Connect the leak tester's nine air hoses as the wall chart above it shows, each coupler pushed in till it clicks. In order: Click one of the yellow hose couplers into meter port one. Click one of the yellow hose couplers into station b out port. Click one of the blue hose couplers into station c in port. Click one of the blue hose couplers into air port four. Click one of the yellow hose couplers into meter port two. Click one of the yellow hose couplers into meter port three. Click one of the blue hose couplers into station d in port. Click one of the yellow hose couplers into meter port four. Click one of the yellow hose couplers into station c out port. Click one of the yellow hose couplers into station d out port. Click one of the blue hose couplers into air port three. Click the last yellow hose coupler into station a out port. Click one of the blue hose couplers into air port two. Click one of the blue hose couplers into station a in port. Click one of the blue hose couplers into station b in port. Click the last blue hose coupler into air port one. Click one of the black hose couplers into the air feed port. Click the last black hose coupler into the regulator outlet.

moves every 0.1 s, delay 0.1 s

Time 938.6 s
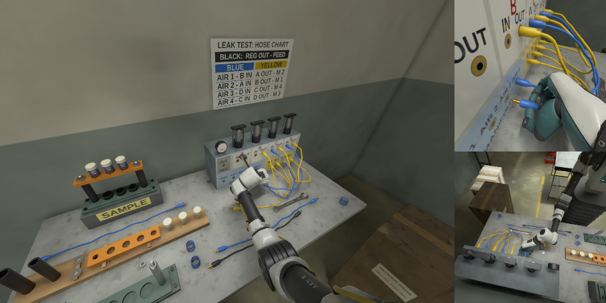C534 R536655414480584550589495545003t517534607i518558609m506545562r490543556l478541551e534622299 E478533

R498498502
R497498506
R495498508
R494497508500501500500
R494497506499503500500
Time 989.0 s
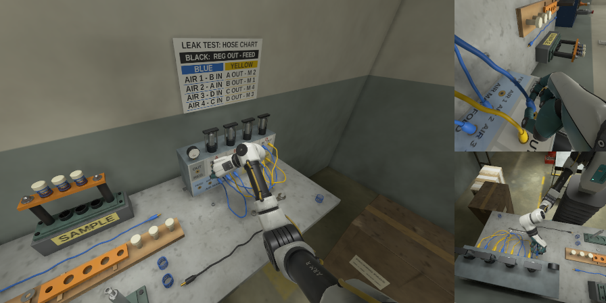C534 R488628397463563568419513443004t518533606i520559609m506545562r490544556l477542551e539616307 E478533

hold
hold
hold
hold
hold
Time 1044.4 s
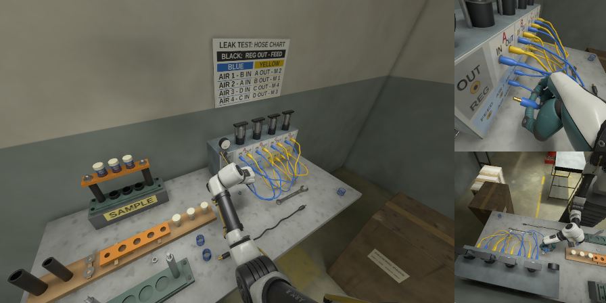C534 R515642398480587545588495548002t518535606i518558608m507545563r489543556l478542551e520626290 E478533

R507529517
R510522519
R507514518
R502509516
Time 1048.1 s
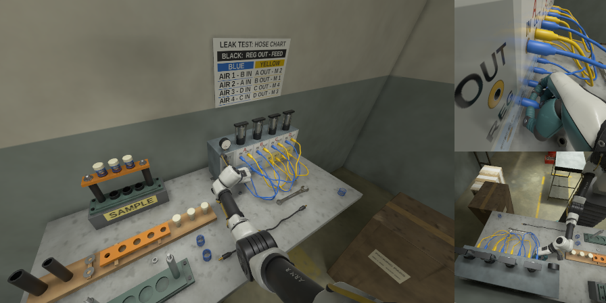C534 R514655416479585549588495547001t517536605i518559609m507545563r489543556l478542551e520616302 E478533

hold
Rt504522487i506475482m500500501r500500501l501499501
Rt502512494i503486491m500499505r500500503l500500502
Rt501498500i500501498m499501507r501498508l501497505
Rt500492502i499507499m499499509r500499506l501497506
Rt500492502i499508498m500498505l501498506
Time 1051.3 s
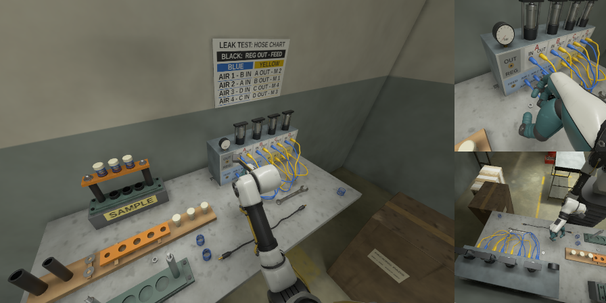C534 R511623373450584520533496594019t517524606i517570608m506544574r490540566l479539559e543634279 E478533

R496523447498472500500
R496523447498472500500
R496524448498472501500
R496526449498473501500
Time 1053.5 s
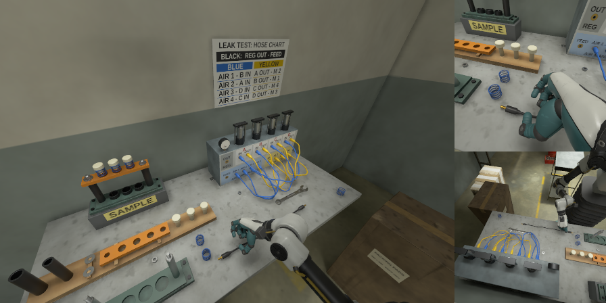C534 R508651327452584476455500589019t517524606i517570608m506544574r490540566l479539559e585627250 E478533

R480523492500499500500
R481525492
R485524493
R491519496
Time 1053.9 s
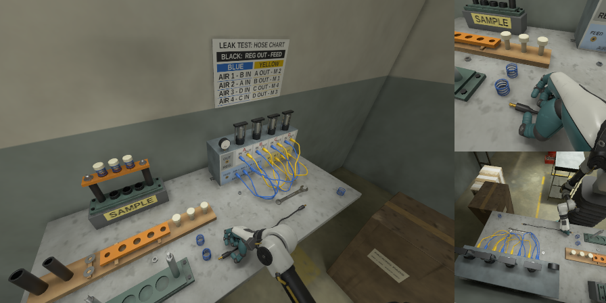C534 R501661324451584475454500589019t517524606i517570608m506544574r490540566l479539559e568635242 E478533

R495513498
R498506500
hold
Rt500505500i500495500
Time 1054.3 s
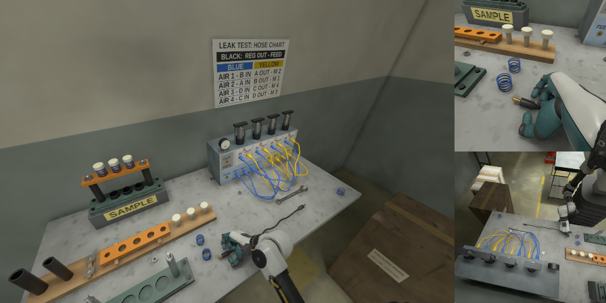C534 R499665323452584476454499589019t518524606i517570608m506544574r490540566l479539559e562636239 E478533

hold
Ri500495500
Ri501495500
Ri501495500
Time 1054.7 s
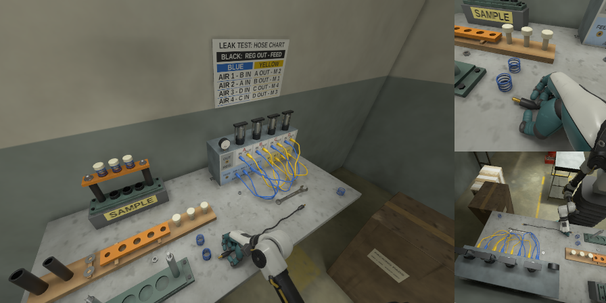C534 R500665323452584476454499589012t518528606i517565608m506544574r490540566l479539559e561636239 E478533

Rt500502500i501495500
Rt499503500i500495500
Rt499504500i500495500
Rt500504500i500499500
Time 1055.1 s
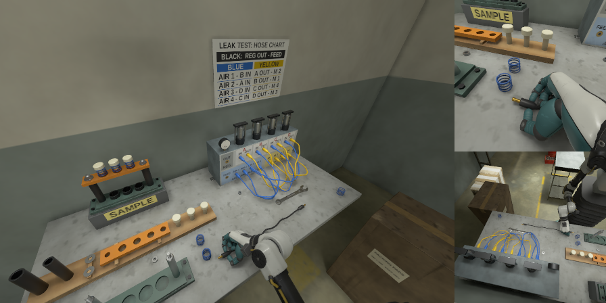C534 R500665323452584476454499589007t518530606i518559608m506544574r490540566l479539559e561636239 E478533

Rt500504498i501495497
Rt501515493i503485491m500500497r500501498l500500498
Rt503523486i505477484r500500497
Rt503526484i505476482m500500497r500500497l501500497
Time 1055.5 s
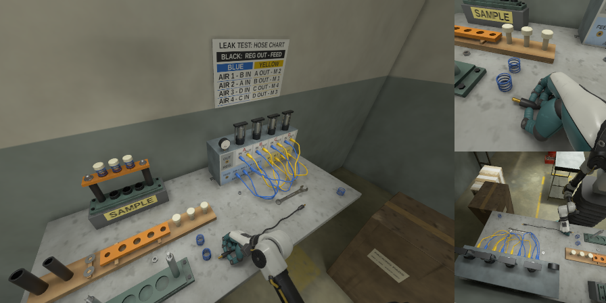C534 R500666323452584476454499589003t518533606i519557607m506544572r490540564l479539558e561636239 E478533

Ri505476482m500500497r500500497
R499500499m500500497r500500497l501501498
Rm500500497r500500497l500500498
Rt503525483m500500497r500500497l500500498
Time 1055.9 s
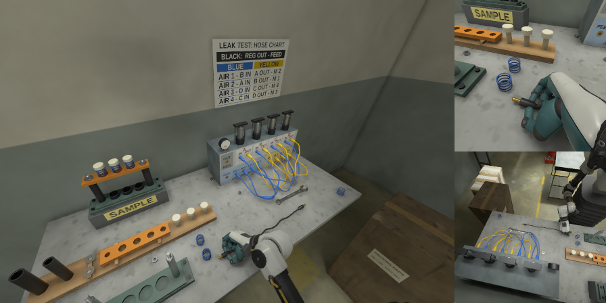C534 R500666323452584476454499589002t518534606i519557607m506544569r490540561l479540555e561636239 E478533

hold
Rt503525483m500500497r500501497l500501498
R499496500
R499491501
R500484505499502499500t503523485i505476483m500501498r499501499l500501498
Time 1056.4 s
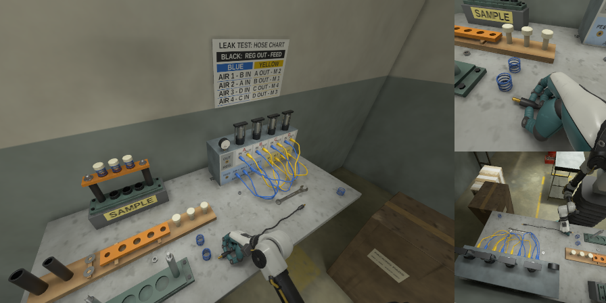C534 R500665323452584475454500589002t518534606i519558608m506544565r490541557l479540552e562636239 E478533

R501478512499506498500t502519489i504479487m500501497r499501498
R505474526499513497500t501515491i503483490l500501498
R507472538499518496500t501512494i503486492m500501498r500501499l500501499
R510474546499521494500m500501500r500502499
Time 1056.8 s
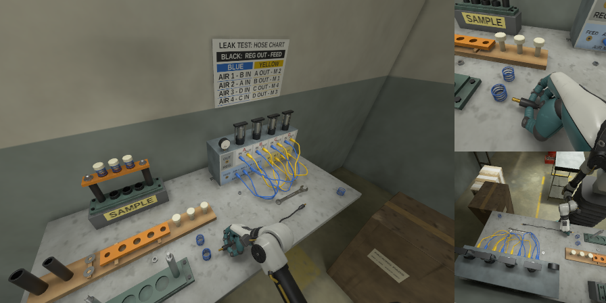C534 R501658328451585479462501593003t518534606i519558609m506545562r490542556l478542550e560637244 E478533

R510474550499523494500t502514492i504484490m500500501r500502500
R510474551500525495500t502518490i504481488l500500501
R510472549500527495500t503520488i505479486r500500501
R510471548500529495500t503522486i505477483
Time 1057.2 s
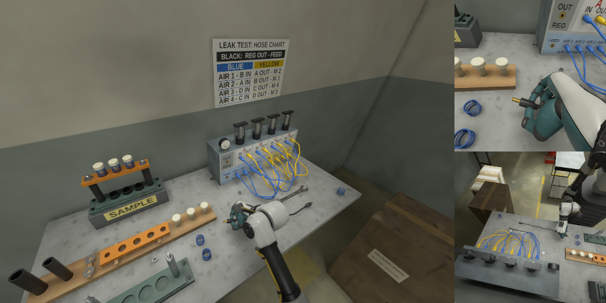C534 R505648348453588493493504600003t518534606i518558609m506545562r490544555l478542550e551639258 E478533

R509469547501530495500t503525484i506475481
R508469543501530496500t503526482i506474479
R507468539501530496500
R506468535502530497500
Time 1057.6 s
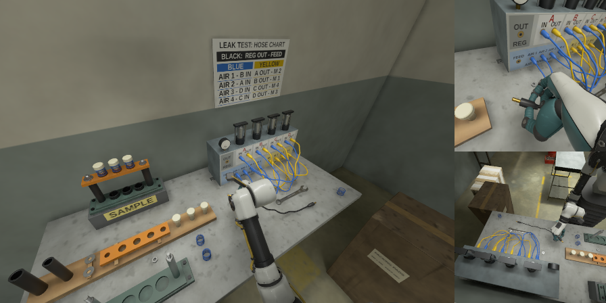C534 R510636368459590511533504594003t517534606i518557609m506545562r490543556l478542551e535636273 E478533

R504468531503530497500
R503469525504529498500
R501472521505529499500
R500480519506527499500
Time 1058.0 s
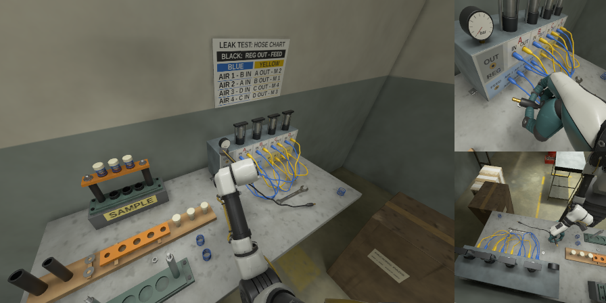C534 R512624382469591529568500573002t517534606i519558609m506545562r490543556l478542551e521628285 E478533

R499493519505523499500
R498513517504515500500t504523485i506476482
R496531514502508500500t503519489i504479486m500500499r500501498l500500499
R495542511t503515492i504483489m500501498
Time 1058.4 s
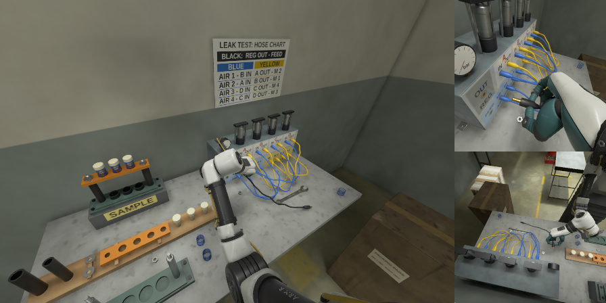C534 R513621390481588543587495548002t517534606i518558609m506545562r490543556l478542551e514623291 E478533

R494544510t502512493i503485491m500500499
R493545509t502516491i504483489r499500500l501500500
R493543509t502519489i504480486m500499501r500500501
R492539510t503521487i505478484m500500501l501500501
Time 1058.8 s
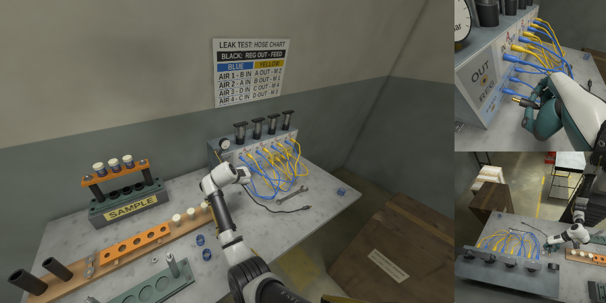C534 R511640395483588543589495546003t518534606i518558609m506545561r490544554l477542550e515625289 E478533

R492533512t503523485i506476482m500500501
R491523513t504526483i506474479r500499500
R492513512
R494504509
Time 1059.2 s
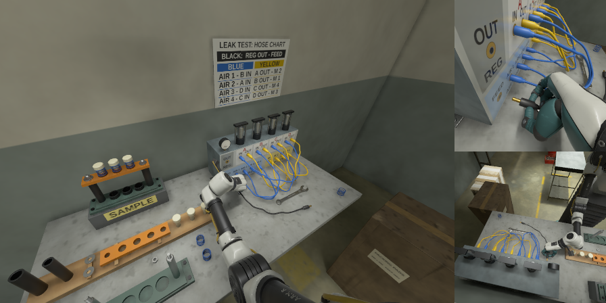C534 R507654400483588543589495546003t518534606i518557609m506545562r490544556l478542551e515624291 E478533

R496501505
Rt503522487i505478484r500501500
R499498500t502517490i504481487m500501498r500501499l500500499
Rt501513493i503485490
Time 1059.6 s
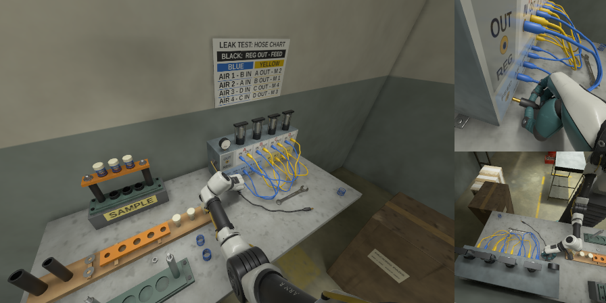C534 R506656403482588544589495546003t518534606i518558609m506545562r490543555l478542551e514621293 E478533

Rt502512494i503485491m500500499
Rm500499501
hold
R500498498
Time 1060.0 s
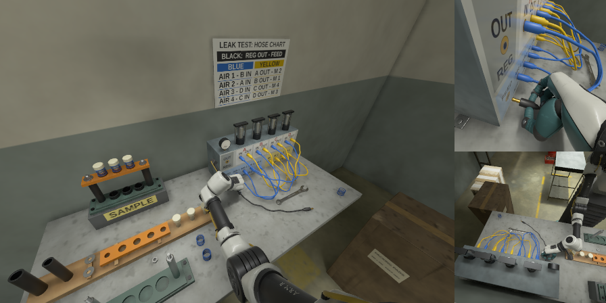C534 R506656403482588544589495546003t518533606i518558609m506546561r490544555l478542550e514621294 E478533

R501497497
Rt501513493m500500501r500500501l501500501
hold
hold
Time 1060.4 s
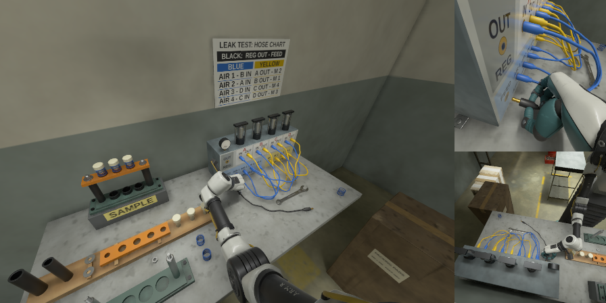C534 R506656403482588544589495546003t518533606i518558609m506545562r490544555l478542550e514622293 E478533

R497497502
R496496505
R495496507
R495496507
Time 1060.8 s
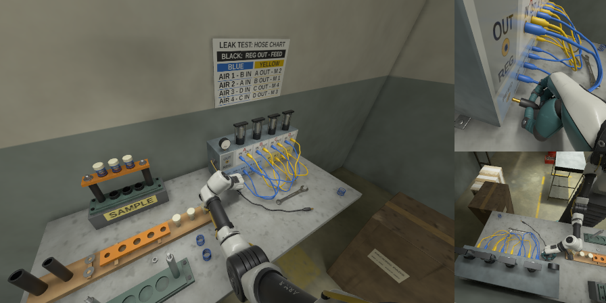C534 R505656404482588543589495546003t518533606i518558609m506545562r490544556l478542551e514621294 E478533

R495496506
R496495504501500500500
R497495502t502514493i504484490
R497496501t503517491i504482488
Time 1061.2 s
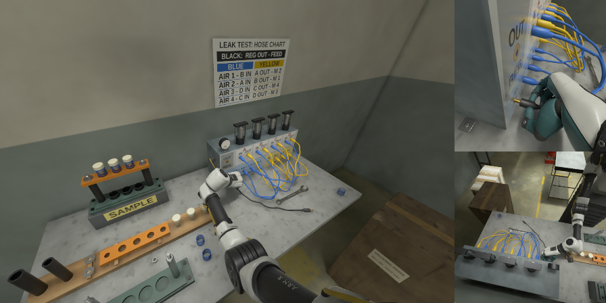C534 R504655407483588544589495546003t517533606i518558609m506545562r490544556l478542551e513618297 E478533

Rt503519489i505480485
Rt503522487i505478483
Rt504524485i506476481
Rt505526483i506475480
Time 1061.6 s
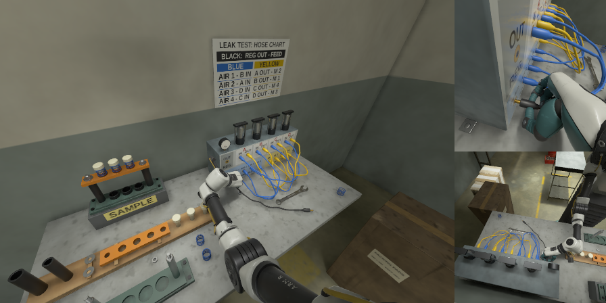C534 R504655407483588544589494546003t517534606i518557609m506545562r490544556l478542551e513618297 E478533

R496496501502500501500
R495495502504500503500
R493495504505499503500i506474480
R491495506
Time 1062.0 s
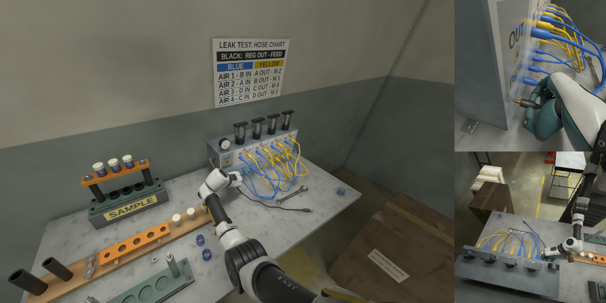C534 R503655407482587546589495546003t517534606i518558609m506545562r490544556l478542551e513618297 E478533

R489495508
R487494510
R487494510
R487495509
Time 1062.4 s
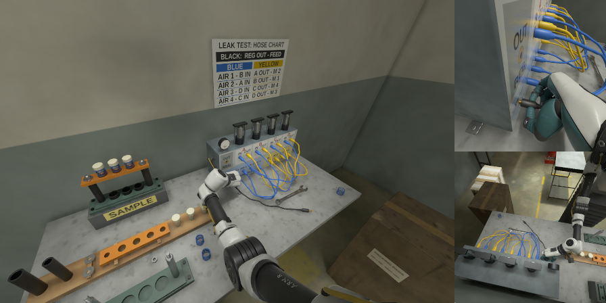C534 R501655410481586547589495545002t515535606i518558609m506545562r490544556l478542551e511617299 E478533

hold
R489495506
R489495506
hold
hold
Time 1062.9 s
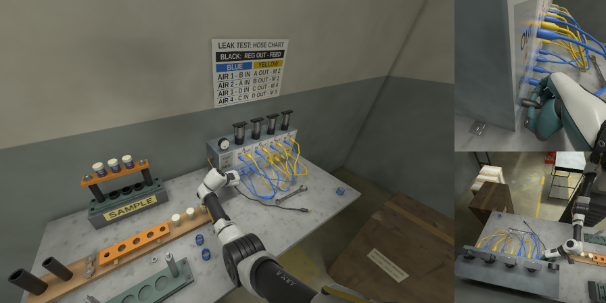C534 R500655411481586548589495545002t514536605i518559609m506545562r490544556l478542551e510616300 E478533

R492496503
R496497500
R500498497
R502498495
hold
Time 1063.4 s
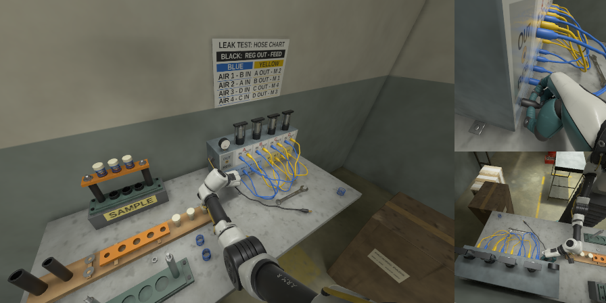C534 R501655409480585548589495546002t516536605i518559609m506545562r490544556l478542551e512617298 E478533

R501498496
hold
hold
hold
Rt503518489i504480486m500499503r500498502l500499501
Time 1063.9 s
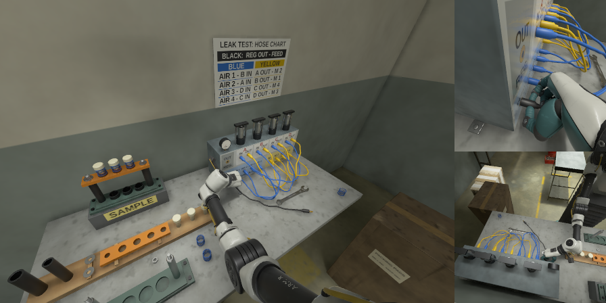C534 R502655409480585548588495546002t517535606i518559609m506545562r490544556l478542551e513618296 E478533

Rt501504497i501494495m500498507r500499503l501498505
Rt501494501i499506498m500501508r500498508l501497506
Rt501492502i499508499m500499508r500499505l501498506
Rt500492502i499508499m500500502l500499504
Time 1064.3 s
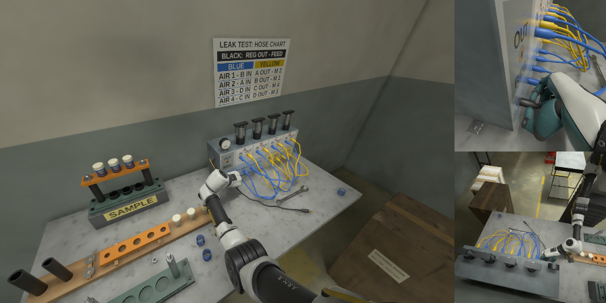C534 R503655408480586548589495546007t518532606i518562607m506544570r490541562l479539556e513618297 E478533

Rt500497500i500504500m500500502r499500502
Ri499500500m500500502l500500502
R499498500t500501499i500499501r500500502
Rr500500502
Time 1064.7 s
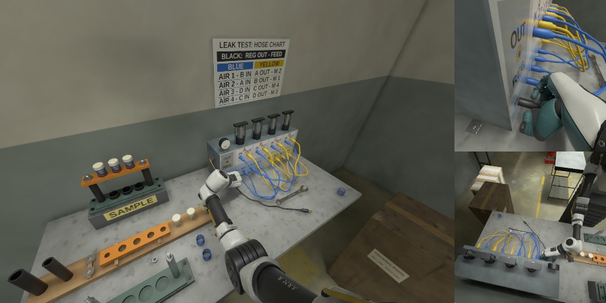C534 R503655408480585548589495546014t518527607i517567608m506544573r490541564l479539559e513618297 E478533

Ri500499500r500499502
hold
hold
R500495498
R501491496
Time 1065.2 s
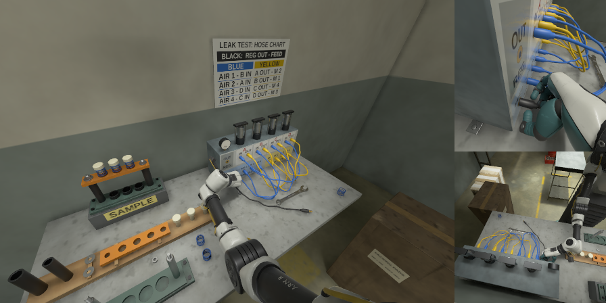C534 R502655409480585548589495546013t518527607i517566608m506543574r490540566l479539560e513618297 E478533

R503485492
R505479488t499496500i499504500
R508470484
R512463480499499499500i500503500
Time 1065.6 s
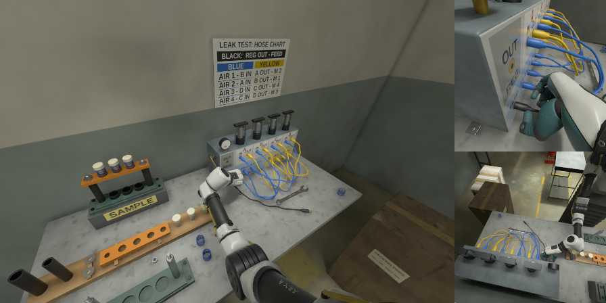C534 R504649405480585548588495546016t517525606i517568608m506543574r490540566l479539560e514620294 E478533

R514457480496497497500
R515453482493493495500
R516448487489489493500
R519448490485486491500
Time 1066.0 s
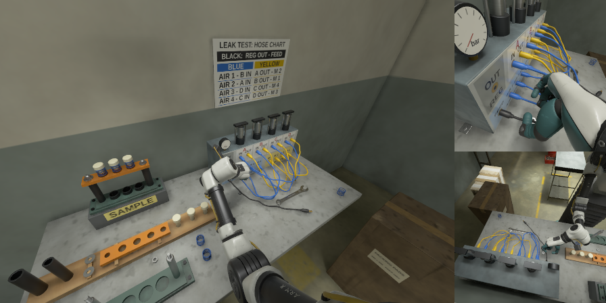C534 R510632398481589541585494552018t517524607i517570608m506543574r490540566l479539560e515622292 E478533

R526456490484484489500
R533469487485484489500
R541484483485484488500
R547494480486484486500
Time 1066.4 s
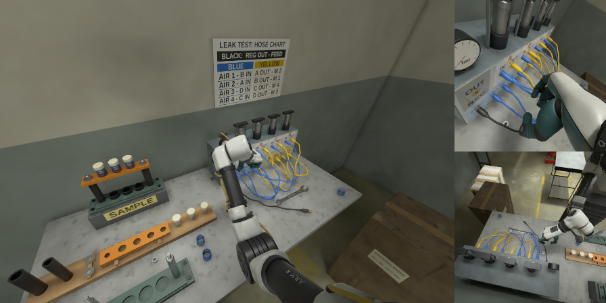C534 R522617393488598518571496570019t517523607i517570608m506543574r490540566l479539560e521617301 E478533

R548506479487484485500
R546514480488484485500
R545521481489484484500
R544524481490484484500
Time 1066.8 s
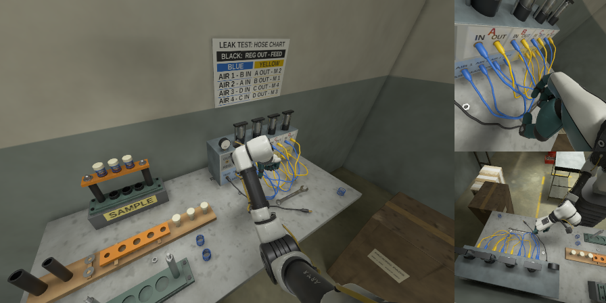C534 R542621385507600500552497585019t517523607i517570608m506543574r490540566l479539560e536620302 E478533

R544526481491484483500
R543526482492484483500
R542527482493484483500
R541528482494484482500
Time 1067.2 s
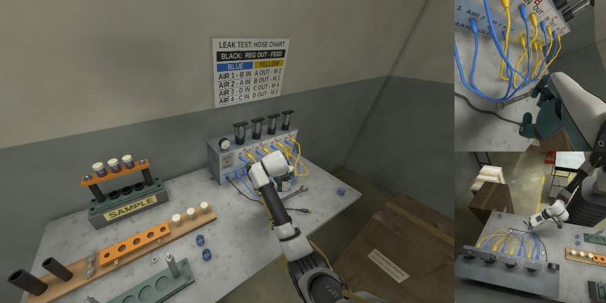C534 R561632378531595492531498595019t517523607i517570608m506543574r490540566l479539560e554625293 E478533

R537530483495485484500
R532532485496487486500
R523528489498492491500
R514520493500496495500
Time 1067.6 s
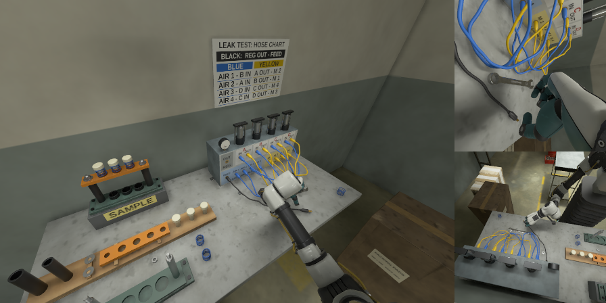C534 R576645372552585494511500599019t517523607i517570608m506543574r490540566l479539560e570627280 E478533

R506509497500498498500
hold
hold
hold
hold
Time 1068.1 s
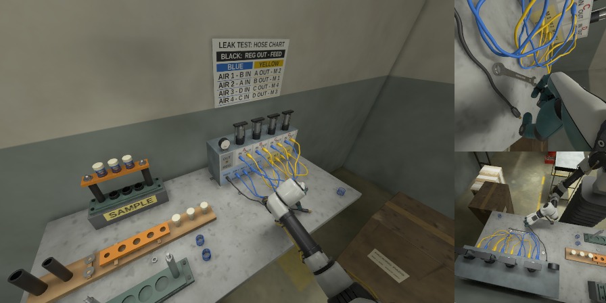C534 R579649371554584495509500600019t517523607i517570608m506543574r490540566l479539560e574627276 E478533

hold
R499499500
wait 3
R503504499500501496500
R509511499500501492500
R516520499499501488500
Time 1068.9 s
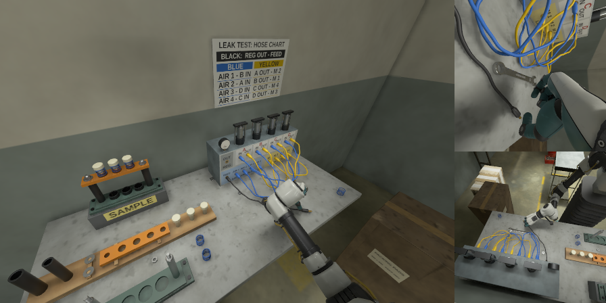C534 R580650371557582495510500600019t517523607i517570608m506543574r490540566l479539560e573628276 E478533

R520524499498501486500
R518524498498501488500
R514522499499501491500
R509517499
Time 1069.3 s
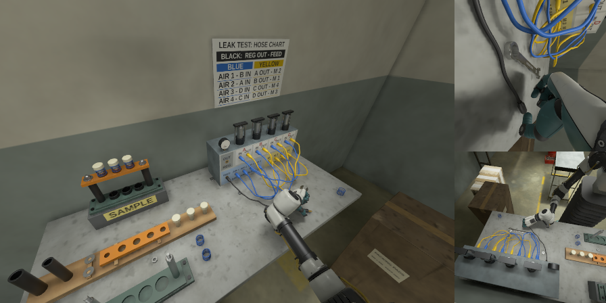C534 R588659371569572492511501599019t517523607i517570608m506543574r490540566l479539560e570630274 E478533

R504512499
R501505499501500499500
R499502499
hold
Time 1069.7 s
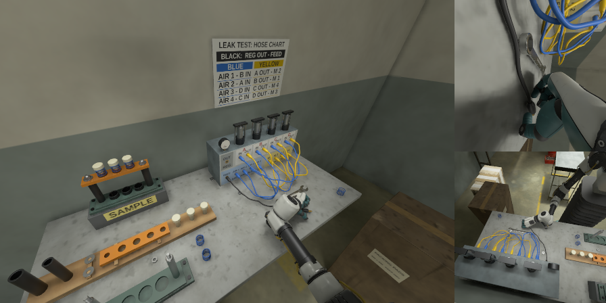C534 R590664371572569492512500599019t517523606i517570608m506543574r490540566l479539560e569631273 E478533

hold
Rt501505500i500495500
hold
Ri501495500
Ri501495500
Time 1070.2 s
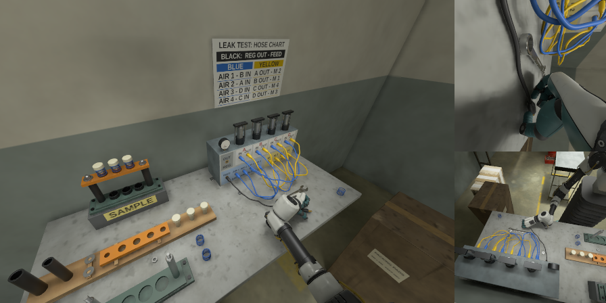C534 R590664371572569492512500599014t517526606i517567608m506543574r490540566l479539560e569631273 E478533

Rt501502500i501495500
Ri501494500
Rt500503500i500494500
Rt500503500i500494500
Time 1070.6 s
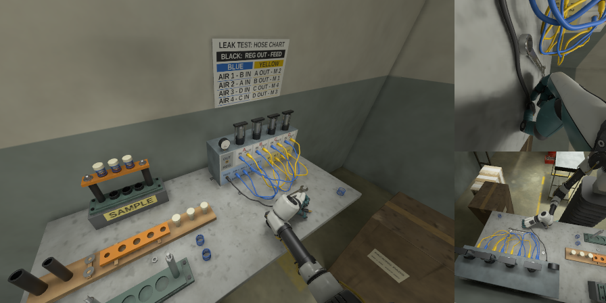C534 R590664371572569492512499599009t517529606i518563608m506543574r490540566l479539560e569631273 E478533

Rt500504500i501494500
Rt500499500i500496499
Rt501508496i502490494m500500499r500500498l500500498
Rt502519489i504482487m500500497r500500497l501500497
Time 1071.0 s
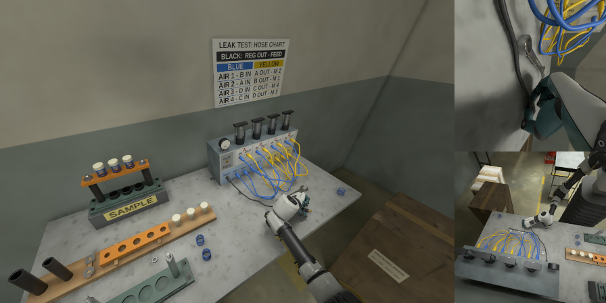C534 R590664371572569492512499599005t517531607i518559609m506543574r490540566l479539560e569631273 E478533

Rt504526484i506477482r500500497
Rm500500497r500500497l501501497
Rt504526483i506475481m500500497r500500497
Rm500500497r500500497l501500498
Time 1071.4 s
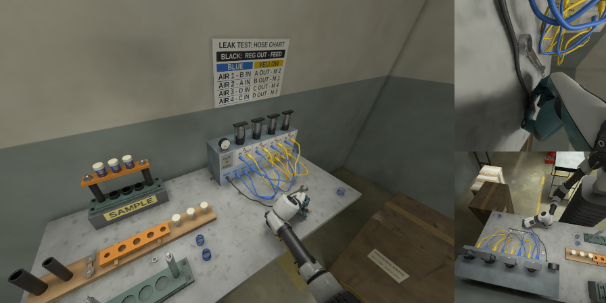C534 R590664371572569492512499599004t518532607i518559609m507543571r490540563l479539557e569631273 E478533

Ri506474480m500500497r500500497l500500498
hold
R500499499t503526482m500500497r500501497l500500498
R500496499
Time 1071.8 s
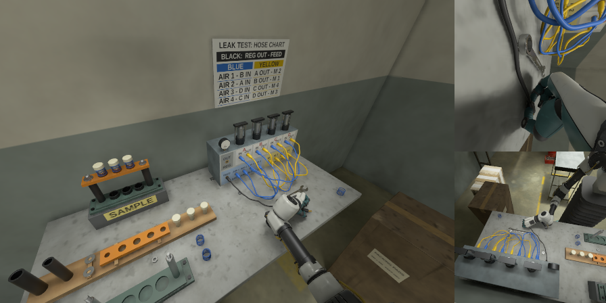C534 R590664371572569492512499599003t518533607i518559609m507544567r490540559l479540554e569631273 E478533

R499489499499499500500m500500497l500501498
R497479500498498501500t503524483i506475480r500501499
R493470501495494503500t502520487i504478484m500501497r500501498l500501498
R486463503492488505500t502516490i504482488r500501498l500501498
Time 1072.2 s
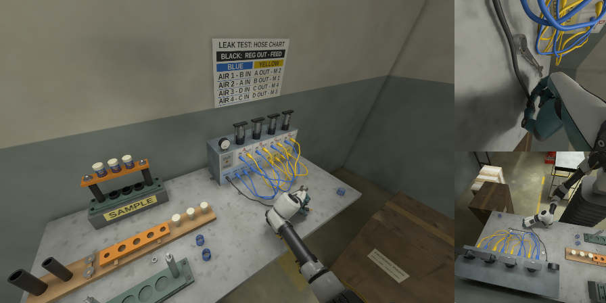C534 R589660371571570492510501599003t518533607i518559609m507544564r490541557l478540552e570630273 E478533

R481459504489482506500t501513492i503484490m500501498
R477455505487478508500m500501499r499502499l500501500
R476455506487476509500t501516490i504482488m500501500
R476456506488474509500t501518489i504480486r500501500
